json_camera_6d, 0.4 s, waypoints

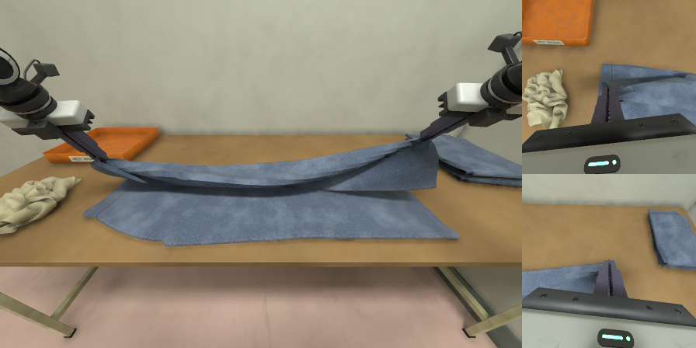R 463 -110 481, 13 23 96, 98 12 -16, 4. L -464 -54 497, -9 47 88, 98 -12 17, 3. Base. Head 0 35. Camera 1202, 0 -82 -57
{"right": {"position": [0.463, -0.110, 0.481], "rotation": [0.156, -0.965, 0.213, 0.979, 0.122, -0.164], "gripper": 0.004}, "left": {"position": [-0.464, -0.054, 0.497], "rotation": [-0.189, -0.874, 0.448, 0.977, -0.125, 0.170], "gripper": 0.003}, "base": [0.000, 0.000, 0.000], "head": [0.000, 0.612]}

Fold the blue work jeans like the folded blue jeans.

{"right": {"position": [0.464, -0.101, 0.506], "rotation": [0.151, -0.965, 0.213, 0.979, 0.116, -0.169], "gripper": 0.000}, "left": {"position": [-0.465, -0.052, 0.497], "rotation": [-0.182, -0.874, 0.451, 0.978, -0.116, 0.171], "gripper": 0.003}, "base": [0.001, 0.000, 0.000], "head": [0.000, 0.612]}
